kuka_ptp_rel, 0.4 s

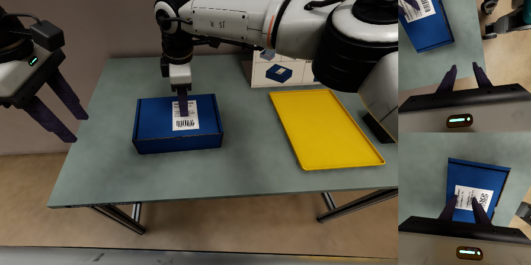R joints 96 -8 -105 50 -77 81 -41, 539 61 92, 3 1 -100, -99 -13 -3, 46. L joints 108 64 -94 120 104 -97 -34, 376 273 193, 0 0 -100, -100 1 0, 50. Torso joints 388. Base. Head 2 54. Camera 141 2 498, 59 2 -81, 3 -100 0

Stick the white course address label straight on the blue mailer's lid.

R: PTP_REL {A1 5.98, A2 0.33, A3 1.75, A4 0.29, A5 3.74, A6 4.50, A7 -0.33}
R: GRIP(45.8)
L: PTP_REL {A1 0.05, A2 0.18, A3 0.04, A4 0.35, A5 -0.01, A6 0.02, A7 0.18}
